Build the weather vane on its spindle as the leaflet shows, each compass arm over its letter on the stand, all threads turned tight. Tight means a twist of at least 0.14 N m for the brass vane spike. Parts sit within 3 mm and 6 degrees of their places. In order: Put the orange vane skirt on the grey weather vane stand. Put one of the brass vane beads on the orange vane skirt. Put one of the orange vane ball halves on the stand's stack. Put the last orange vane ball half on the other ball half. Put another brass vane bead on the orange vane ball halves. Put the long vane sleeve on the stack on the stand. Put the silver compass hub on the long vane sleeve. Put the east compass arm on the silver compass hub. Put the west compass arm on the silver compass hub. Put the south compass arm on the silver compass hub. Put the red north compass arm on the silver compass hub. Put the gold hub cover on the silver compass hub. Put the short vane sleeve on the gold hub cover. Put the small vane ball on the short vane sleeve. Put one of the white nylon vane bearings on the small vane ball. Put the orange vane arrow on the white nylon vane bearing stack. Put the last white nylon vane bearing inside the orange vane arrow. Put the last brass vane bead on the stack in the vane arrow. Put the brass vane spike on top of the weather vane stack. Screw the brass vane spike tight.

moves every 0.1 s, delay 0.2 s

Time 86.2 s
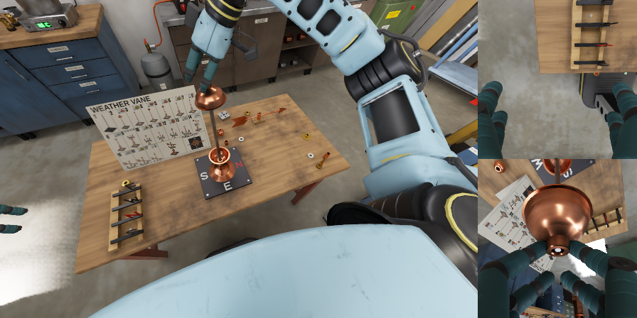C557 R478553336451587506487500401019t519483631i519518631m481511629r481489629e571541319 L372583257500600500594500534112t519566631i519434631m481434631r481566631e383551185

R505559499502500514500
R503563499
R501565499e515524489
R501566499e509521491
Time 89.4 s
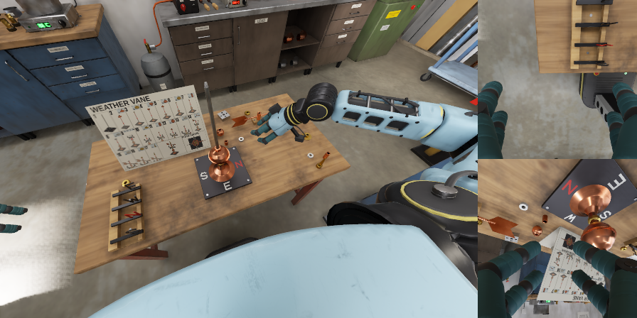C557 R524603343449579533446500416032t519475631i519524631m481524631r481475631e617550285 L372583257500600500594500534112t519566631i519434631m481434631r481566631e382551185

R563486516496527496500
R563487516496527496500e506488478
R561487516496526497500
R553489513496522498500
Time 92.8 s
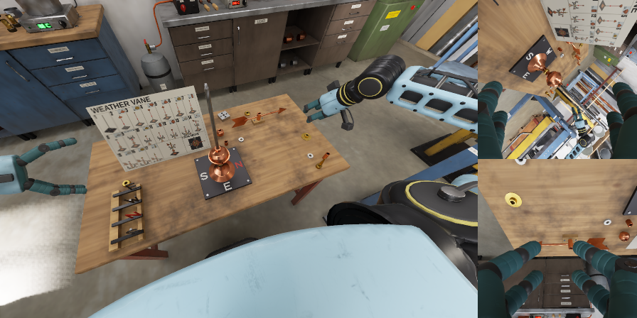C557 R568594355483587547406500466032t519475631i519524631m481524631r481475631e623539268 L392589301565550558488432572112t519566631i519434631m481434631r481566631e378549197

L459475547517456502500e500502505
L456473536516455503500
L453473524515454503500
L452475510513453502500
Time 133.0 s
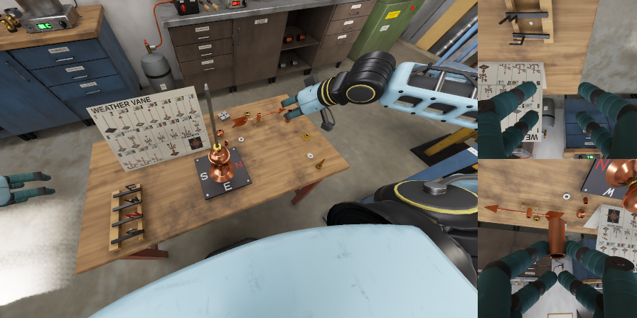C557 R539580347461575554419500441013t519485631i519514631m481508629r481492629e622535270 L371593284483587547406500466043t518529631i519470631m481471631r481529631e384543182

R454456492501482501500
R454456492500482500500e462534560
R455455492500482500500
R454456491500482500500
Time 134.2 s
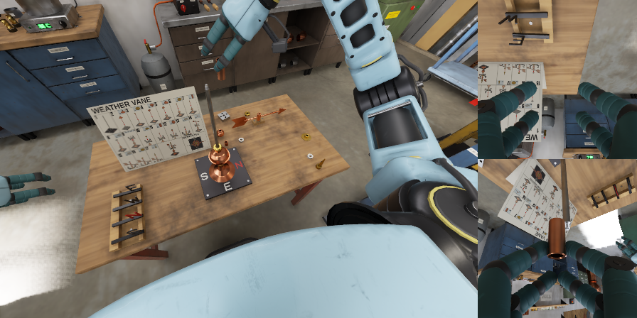C557 R487539337436575515477499403013t519485631i519514631m481508629r481492629e579551317 L371594284483587547406500466043t518529631i519470631m481471631r481529631e384543181

R493501498
hold
hold
hold
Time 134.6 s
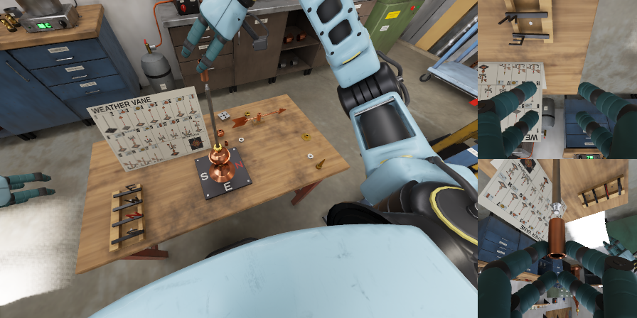C557 R479540336434575509487500401013t519485631i519514631m481508629r481492629e571550319 L371594283483587547406500466043t518529631i519470631m481471631r481529631e385543181

hold
hold
hold
R503499499
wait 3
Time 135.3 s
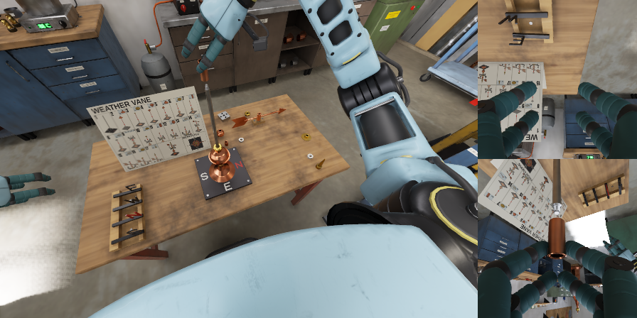C557 R479540336434574509487500401013t519485631i519514631m481508629r481492629e571550319 L371594284483587547406500466043t518529631i519470631m481471631r481529631e384543181

R502503499500500502500
R504506499500500504500
R504510499500500504500
R504513499500500503500
R502515499
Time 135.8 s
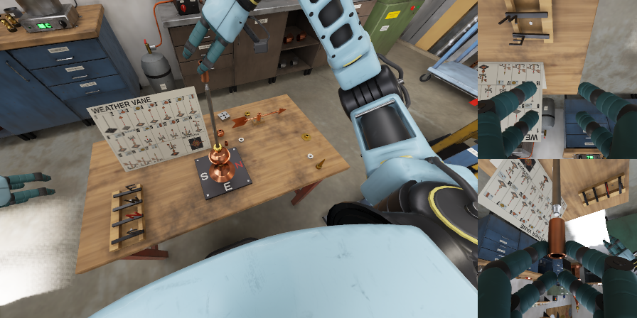C557 R480541336432573509487500401013t519485631i519514631m481508629r481492629e572552319 L371594284483587547406500466043t518529631i519470631m481471631r481529631e385543181

R501517499
R501521499500500498500
R501526499500500497500
R501533500500500496500
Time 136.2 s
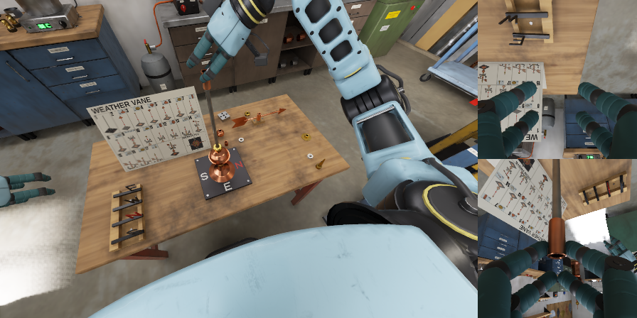C557 R480546336430571509487500401013t519485631i519514631m481508629r481492629e575556318 L371594284483587547406500466043t518529631i519470631m481471631r481529631e384543181

R501539499
R501547499e514518491
R502555499
R502561499
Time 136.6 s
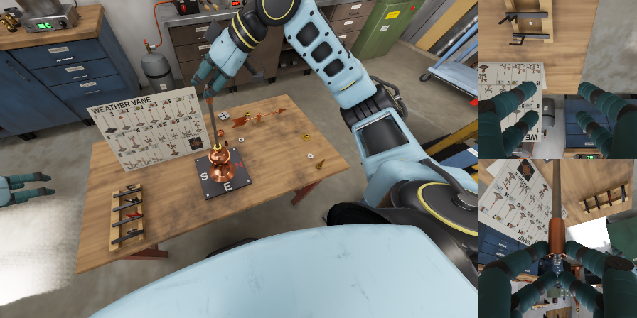C557 R480557336433574509487500401013t519485631i519514631m481508629r481492629e578561316 L371594284483587547406500466043t518529631i519470631m481471631r481529631e385543181

R502562499
R502562499
R502561499
R502556499
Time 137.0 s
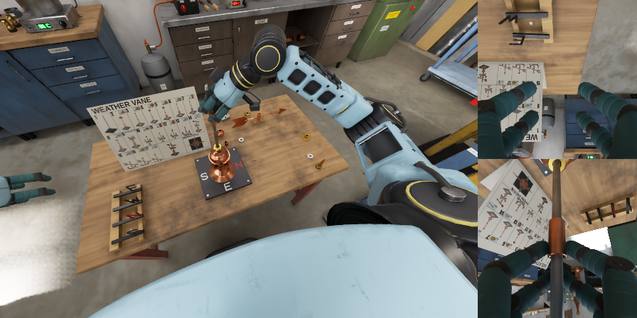C557 R480578336433574509487500401013t519485631i519514631m481508629r481492629e583569312 L371594284483587547406500466043t518529631i519470631m481471631r481529631e384543181

R502548499
R502535499
R502522499t500504499i500495499
R502510499t500501500i500498500
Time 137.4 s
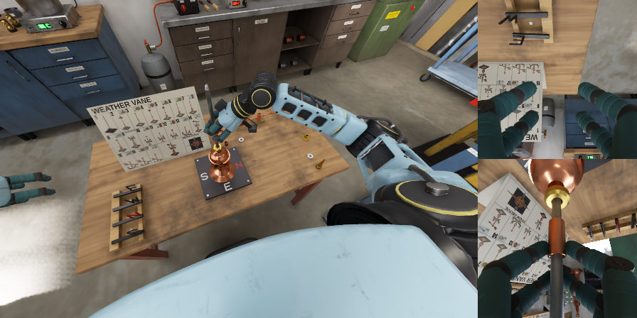C557 R480599336433574509487500401013t519485631i519514631m481508629r481492629e587576307 L371594284483587547406500466043t518529631i519470631m481471631r481529631e384543181

Rt500499500i500501500m500501500r500499500
Rt500497500i500503500m500504500r500496500
Rt500495499i500505499m500506500r500494500
R501499500t500493499i500507499m500511501r500489501
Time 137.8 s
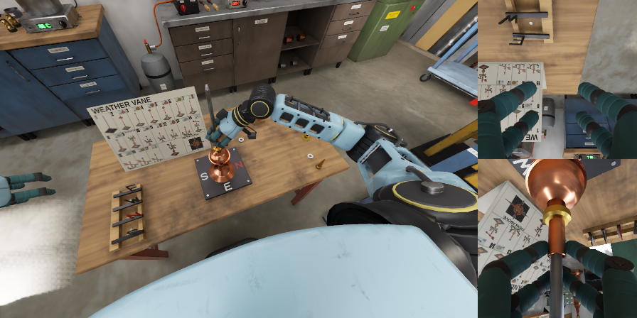C557 R480604336433574509487500401015t519484632i519515632m481508629r481492629e588578305 L371594284483587547406500466043t518529631i519470631m481471631r481529631e384543181

Rt500496500i500505500m500510502r500490502
Rt500498500i500503500m500508502r500492502
Rr500495501
Rm500503501
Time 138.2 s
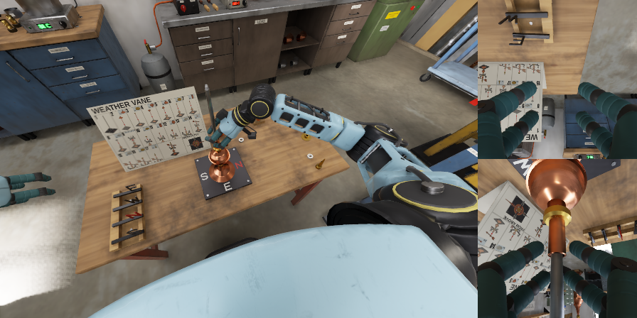C557 R480604336433574509487500401027t519478631i519521631m481517630r481483630e587578305 L371594284483587547406500466043t518529631i519470631m481471631r481529631e384543181

R501500499
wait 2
R515492497t500488500i500512500m500512500r500488500
R529485496t500482500i500519500m500519500r500481500
R542479495500502500500i500517500
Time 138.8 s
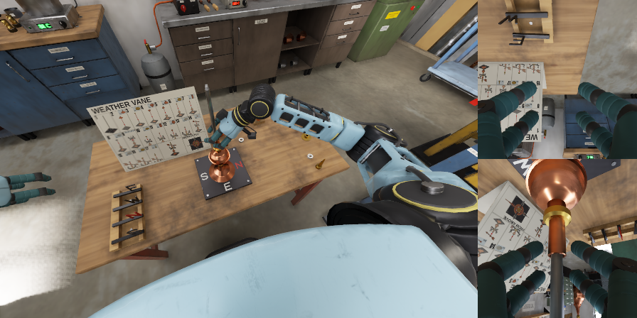C557 R480605336433574509487500401028t519478631i519522631m481522631r481478631e587578305 L371594284483587547406500466043t518529631i519470631m481471631r481529631e384543181

R549477497499504499500
R554475502499511498500
R557475508499517497500
R559477513498522495500
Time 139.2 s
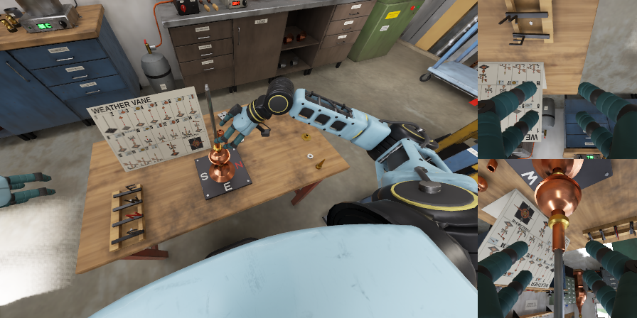C557 R492598335434574511484500401061t519461631i519538631m481539631r481461631e599572301 L371594284483587547406500466043t518529631i519470631m481471631r481529631e384543181

R561480515498525495500
R562484517497526495500
R563488517497527495500
R564493517497527495500
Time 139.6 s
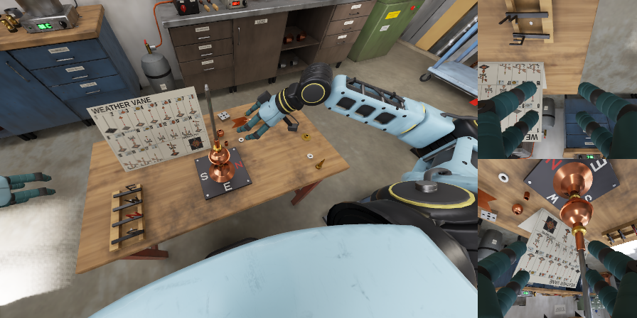C557 R513590339442577525461500408063t519460631i519540631m481540631r481460631e612558291 L371594284483587547406500466043t518529631i519470631m481471631r481529631e384543181

R564497517497528495500e513460466
R564502517496528496500e509468469
R563506517496527496500
R562510516496526497500
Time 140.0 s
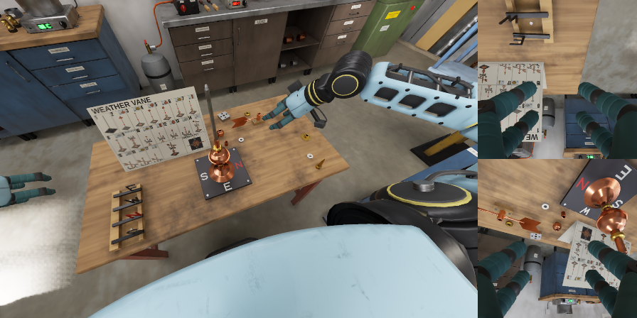C557 R539587347459582540429500429063t519460631i519540631m481540631r481460631e621539275 L371594284483587547406500466043t518529631i519470631m481471631r481529631e384543181

R558513515496525497500
R550513512496521497500
R539511510497517497500
R524506506
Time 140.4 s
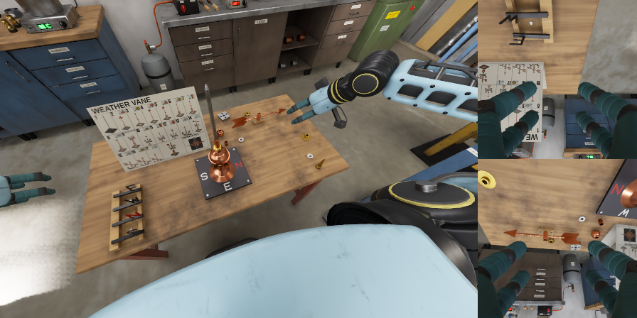C557 R558591353474585546412499452063t519460631i519540631m481540631r481460631e621533269 L371594284483587547406500466043t518529631i519470631m481471631r481529631e384543181

R511503502500505499500
R503500499
hold
R500499499500500500500
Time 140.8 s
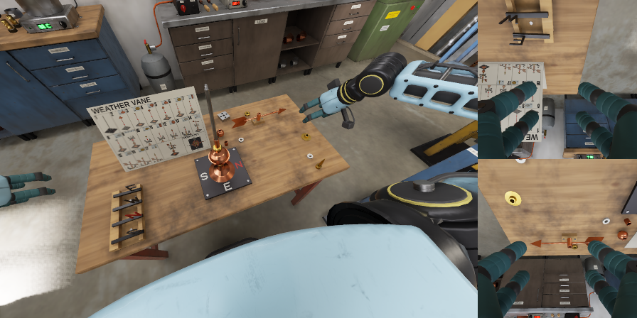C557 R568594356483587547406500466063t519460631i519540631m481540631r481460631e621531268 L371594284483587547406500466043t518529631i519470631m481471631r481529631e384543181

hold
hold
hold
hold
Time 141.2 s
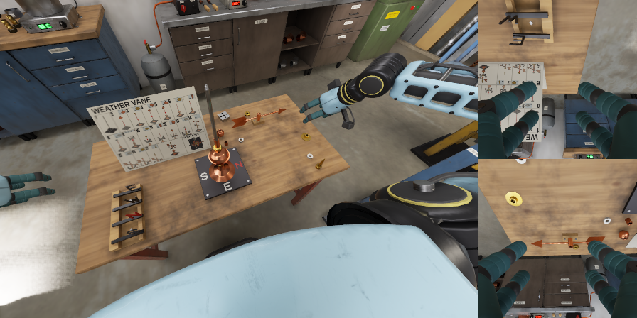C557 R569594356483587547406500466063t519460631i519540631m481540631r481460631e621531268 L371594284483587547406500466043t518529631i519470631m481471631r481529631e384543182

R500499498
R499499498
hold
hold
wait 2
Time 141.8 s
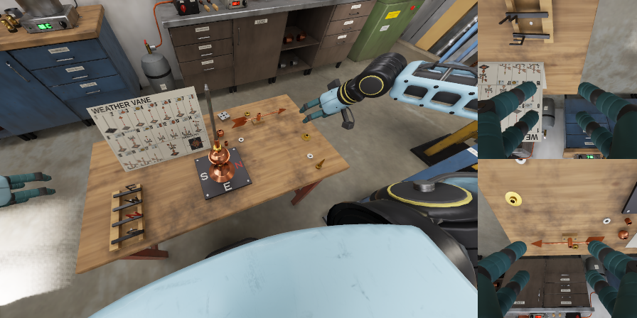C557 R568594355483587547406500466063t519460631i519540631m481540631r481460631e621531268 L371594284483587547406500466043t518529631i519470631m481471631r481529631e384543181

B501498506
B502493516
B503488528
R502501500 B504484538
B506480548
